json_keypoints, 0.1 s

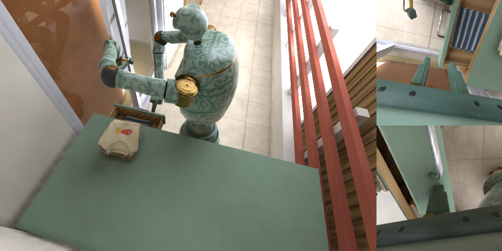R 335 80 726, -1 79 -61, 1 -61 -79, 0. L 507 64 961, -10 6 -99, -1 100 6, 36. Base. Camera -74 850 1811, 11 -56 -82, -96 -27 5
{"right": {"points": [335.9, -14.4, 800.1, 334.8, 86.4, 734.3, 335.0, 74.1, 718.5]}, "left": {"points": [519.4, 57.1, 1080.0, 506.8, 92.1, 962.5, 507.1, 36.0, 959.2]}, "base": [0.0, 0.0, 0.000]}

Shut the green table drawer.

{"right": {"points": [335.1, 16.1, 800.1, 333.7, 117.3, 734.8, 333.9, 105.1, 719.0]}, "left": {"points": [519.6, 57.7, 1079.7, 506.9, 92.6, 962.1, 507.2, 36.5, 958.9]}}
